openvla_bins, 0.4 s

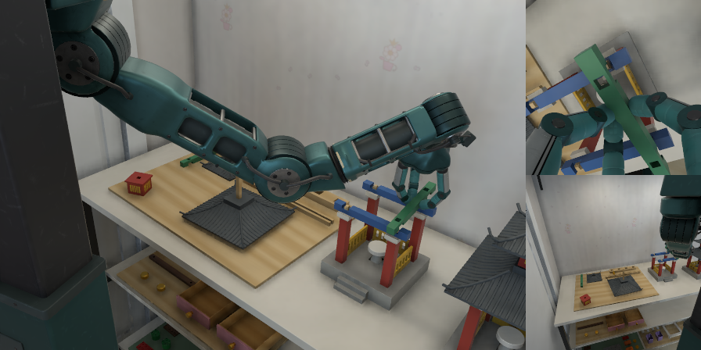R 292 43 991, -1 77 64, -19 63 -75, 8, tips 0 -6 153, 21 12 151, -6 3 153. Base. Camera 732, 2 -87 -50

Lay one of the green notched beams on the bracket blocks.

129 130 130 131 129 126 0 128 128 128 128 128 128 128 128 128 128 128 128
